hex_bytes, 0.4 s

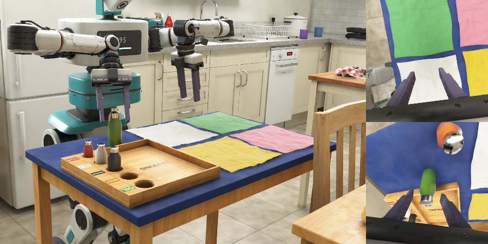R -209 377 1409, 15 87 -47, 95 0 31, 72. L 39 347 1656, 13 98 11, 66 0 -75, 64. Base. Camera 480, 1 26 97, 100 -3 0

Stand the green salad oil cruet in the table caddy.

8E57FE97D80080080070080080080080080080080A800800800
